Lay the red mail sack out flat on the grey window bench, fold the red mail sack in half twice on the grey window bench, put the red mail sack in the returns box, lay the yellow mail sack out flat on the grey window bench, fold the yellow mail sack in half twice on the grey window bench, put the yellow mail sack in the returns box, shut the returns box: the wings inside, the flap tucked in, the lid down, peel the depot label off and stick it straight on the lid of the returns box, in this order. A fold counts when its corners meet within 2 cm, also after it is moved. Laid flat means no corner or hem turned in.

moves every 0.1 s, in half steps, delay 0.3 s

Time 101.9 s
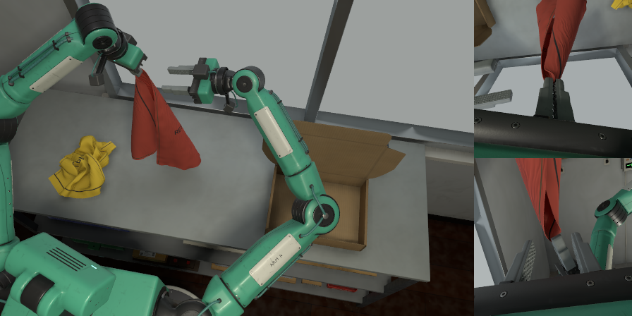C563 R457710413404521516483500401050e553745336 L439706417514596524412501547002e357700374

hold
hold
hold
hold
R494498497
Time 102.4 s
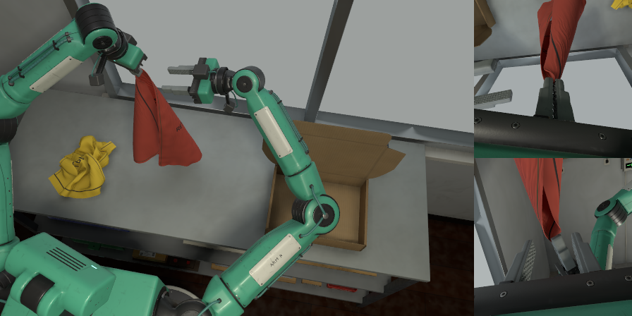C563 R457710413404521516483500401050e553745336 L439707417514596524412501547002e357700374

R477500493
R457504492500500500477
R439506494
R429508499
R434508503
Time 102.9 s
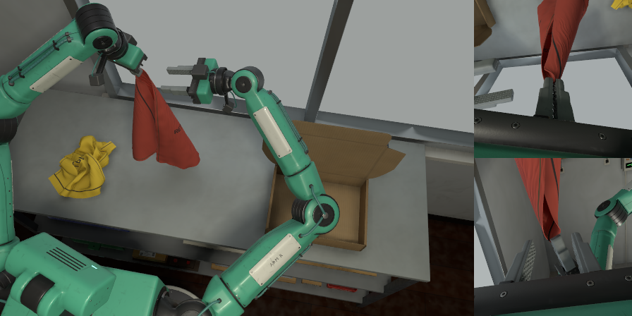C563 R454711413404521516483500401050e552745337 L439707417514596524412501547002e357700374

R444508505
R460506505
R478504505500502500491
R491502505
R497500504500500500493
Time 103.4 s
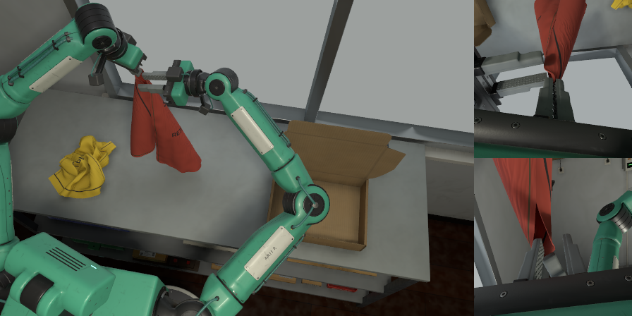C563 R438713414404521516483500401027e546744343 L439707417514596524412501547002e357700374

R498500502e495498505
R498500500
R498498500
hold
hold
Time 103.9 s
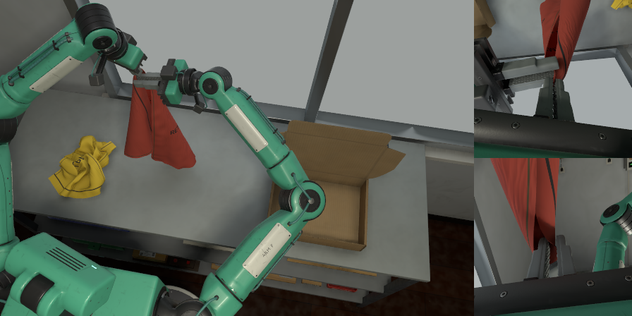C563 R436714415404521517483500401011e545743344 L439707417514596524412501547002e357700374

hold
hold
hold
hold
R498504496 L498498496500498500500
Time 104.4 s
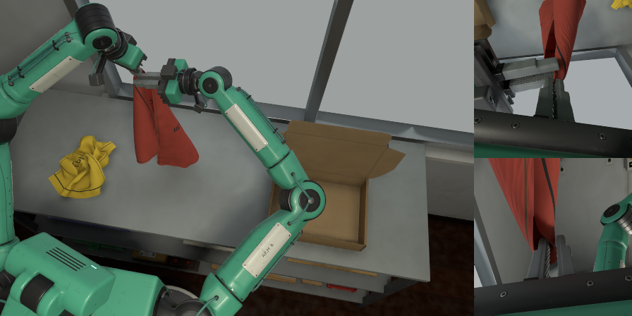C563 R436714416404521517483500401011e545743344 L439707417514596524412501547002e357700374

R498514496 L498498496500496498500
R497526494 L498498496500496498500
R495536493 L498498498500494498500
R495542493 L498498498498490498500
R497544494 L498498496498484496500
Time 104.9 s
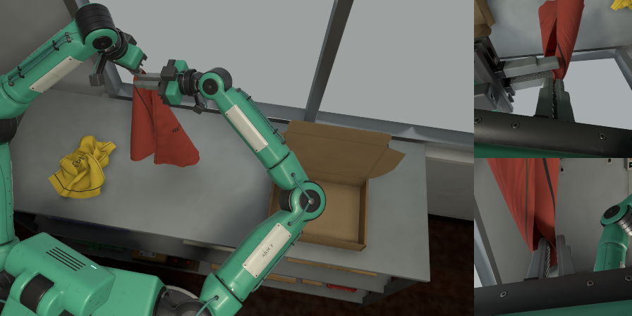C563 R437716416404521517483500402011e546745343 L439707417514596524411501546002e357701374

R501546496 L498498496497476494500e502496498
R503546496 L496498497497468490500
R503544496 L496496497494462489500
R504544498e505522495 L498498496493456489500
R506544497 L498498498493454489500e505496495
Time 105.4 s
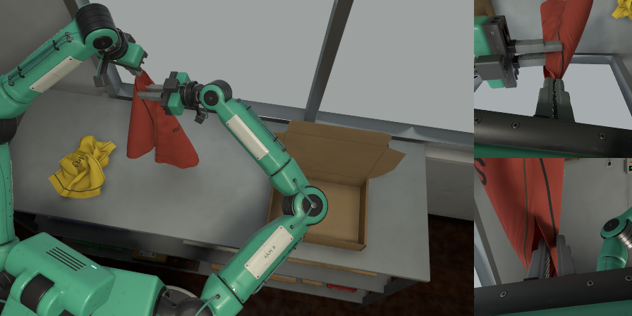C563 R437729415404521517483500401011e549753342 L439707417513596524405505531002e356700373

R508542497 L498498498494454489500
R508544497502500498500 L498496496494454489500
R508550499 L496500497493454489500
R512548500 L496498499492454487500
R514548500 L498498498494454487500e499494496
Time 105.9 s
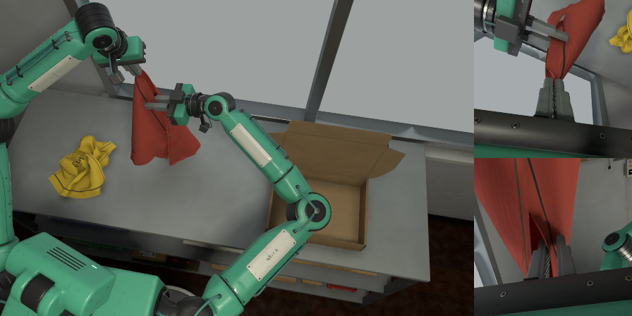C563 R439741414404521517483500401011e552759339 L439706417514596524402517489002e356699372

R514548498 L498498496494454489500
R514548498 L497496494493454489500
R516548498 L498498496493454489500
R516548500 L498498498494456489500
R518550500 L498498498494456489500
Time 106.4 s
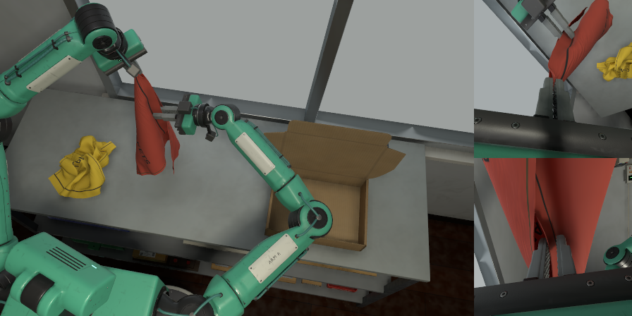C563 R443755415404521517483500401011e554768336 L439706417514596524419525447002e356697371

R518550498 L496498497493456489500e501494496
R520550497 L496498497493456489500
R520550497 L496498497494456489500
R520546499 L498498496494460489500
R518542500 L498498498495462491500
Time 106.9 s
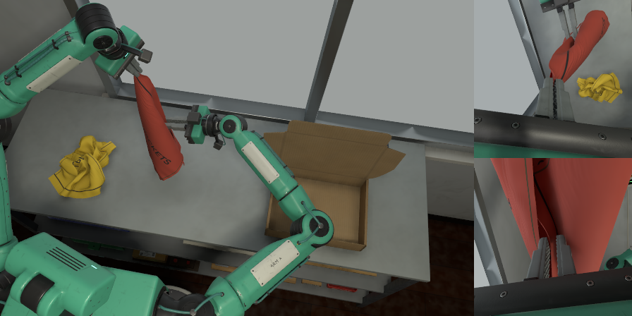C563 R448769415404521517483500401011e556776331 L439706417513596524451527417002e355696370

R512530498 L496498499495472493500
R506520497500500500489 L496498497497482494500
R499508496 L496498497500492498500
R498502496
R498498498 L498498496500500500500
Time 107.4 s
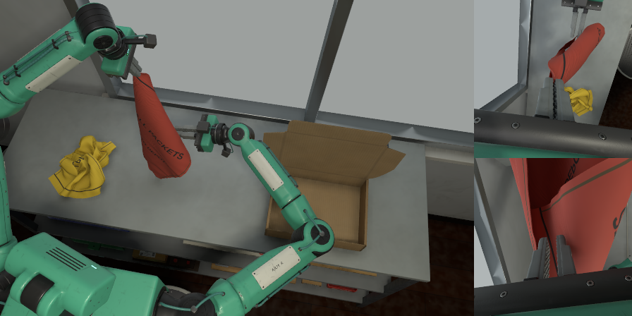C563 R454780415404520517483500401011e557782328 L439707417514596523483526405002e355696370

hold
hold
L496498499
hold
hold
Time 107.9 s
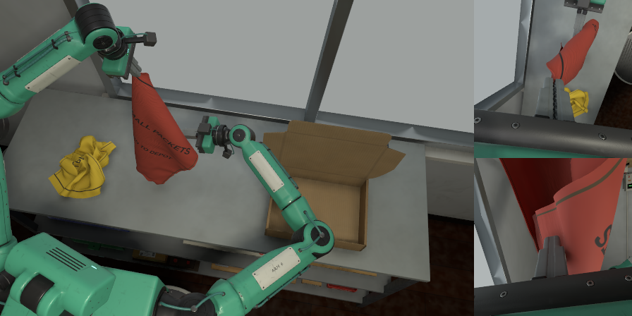C563 R454781415404520517483500401000e557782328 L439707417514596524485526404002e355695370

hold
hold
hold
hold
hold
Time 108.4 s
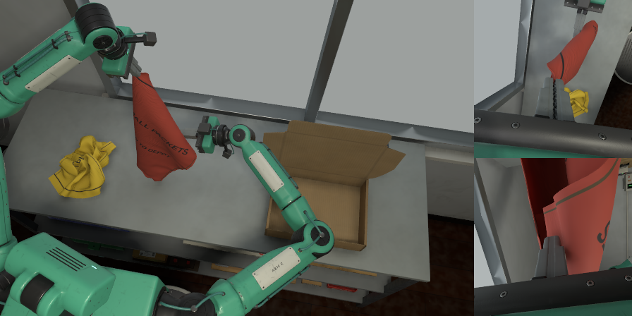C563 R454781415404520517483500401000e557782328 L439707417514596524485526405002e355695370

hold
hold
hold
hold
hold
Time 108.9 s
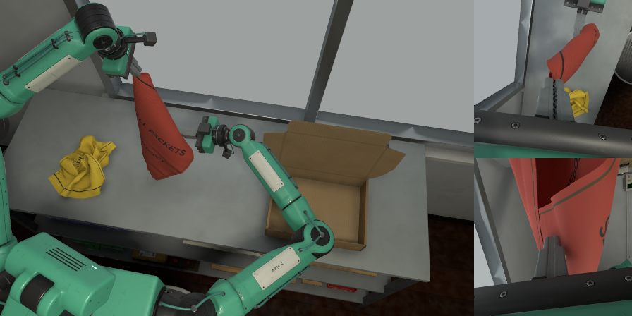C563 R454781415404520516483500401000e557782328 L439707417514596524485526405002e355695370

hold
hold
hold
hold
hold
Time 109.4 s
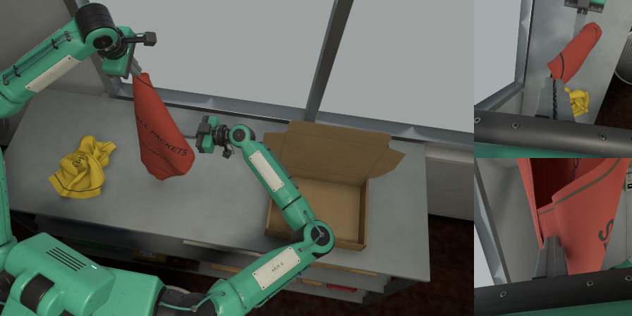C563 R454781415404520516483500401000e557782328 L439707417514596524485526405002e355695370

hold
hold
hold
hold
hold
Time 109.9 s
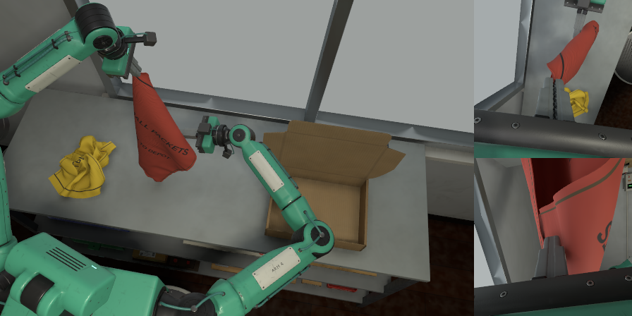C563 R454781415404520517483500401000e557782328 L439707417514596524485526405002e355695370

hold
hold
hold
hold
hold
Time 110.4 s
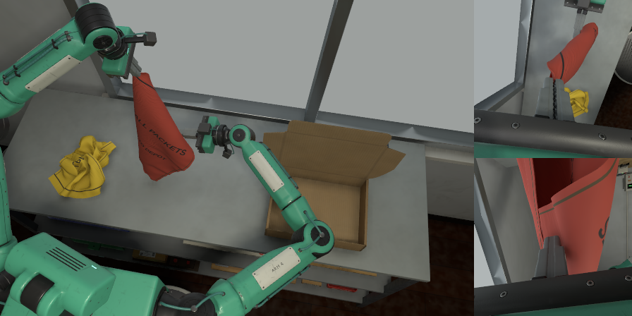C563 R454781415404520517483500401000e557782328 L439707417514596524485526405002e355695370

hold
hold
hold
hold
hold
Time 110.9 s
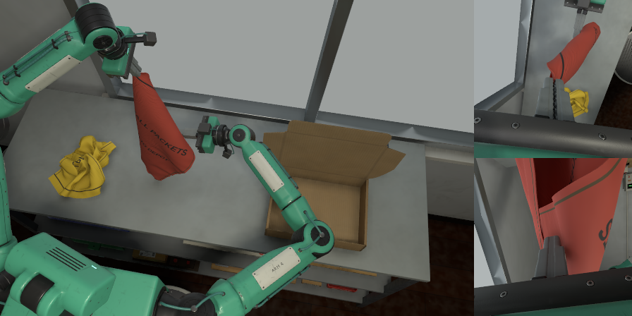C563 R454781415404520517483500401000e557782328 L439707417514596524485526405002e355695370

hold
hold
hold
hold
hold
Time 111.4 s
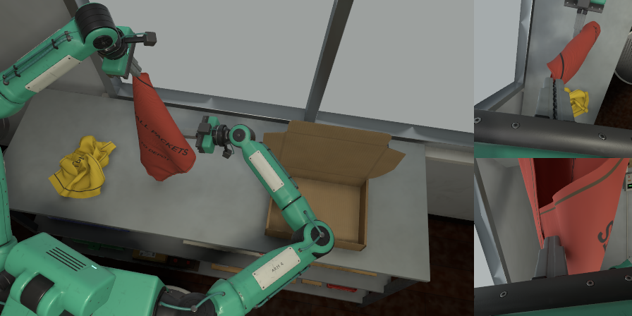C563 R454781415404520517483500401000e557782328 L439707417514596524485526405002e355695370

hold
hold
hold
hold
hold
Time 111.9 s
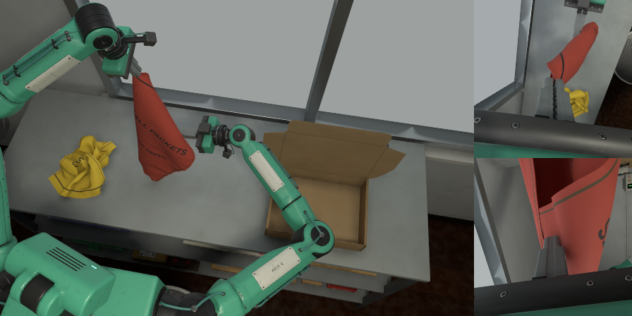C563 R454781415404520517483500401000e557782328 L439707417514596524485526405002e355695370

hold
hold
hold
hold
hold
